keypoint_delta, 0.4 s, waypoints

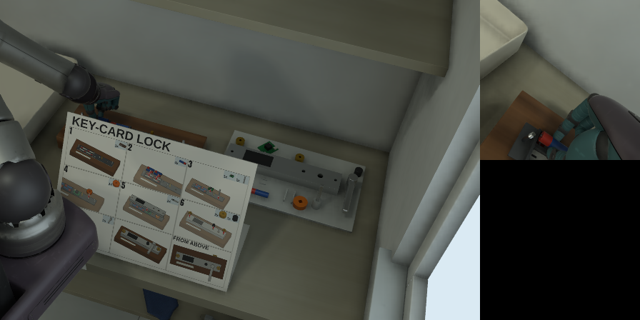R -270 1065 1115, 1 100 -1, 30 1 95, 2, tips 16 35 124, 16 59 126, 6 45 63, -10 43 56, -22 41 51. Base. Camera 1938, 7 73 68, 100 -9 0

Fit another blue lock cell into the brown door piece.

R500500500499500496501500504t500497500i500503500m500499500r500499500l501500500 B500500500
